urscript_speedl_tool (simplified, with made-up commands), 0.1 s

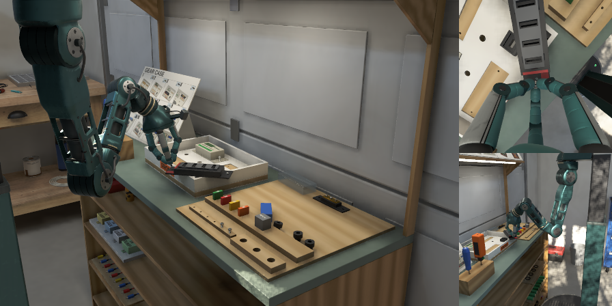R -180 451 1279, 26 97 -5, -75 17 -64, 5, tips 0 -11 152, 10 6 152, -9 5 152. Base. Camera 1389, 0 32 95, 100 1 0

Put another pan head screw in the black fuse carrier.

speedl(in_tool([0.000, 0.000, 0.000, 0.00, 0.00, 0.00]), a=5)
rq_move(255)
set_thumb([0.000, 0.000, 0.000])
set_index([0.000, 0.000, 0.000])
set_middle([0.000, 0.000, 0.000])
set_base([0.000, 0.000, 0.00])
